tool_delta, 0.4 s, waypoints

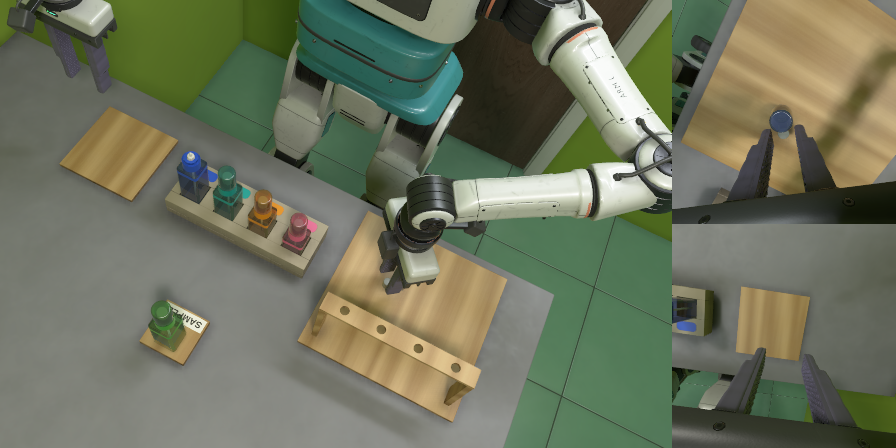R -290 820 666, 0 100 0, -90 0 44, 47. L 218 965 407, 0 100 0, 22 0 -98, 28. Base. Camera 1008, 11 88 46, 99 -13 0

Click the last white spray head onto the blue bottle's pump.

L499500517 B500500500
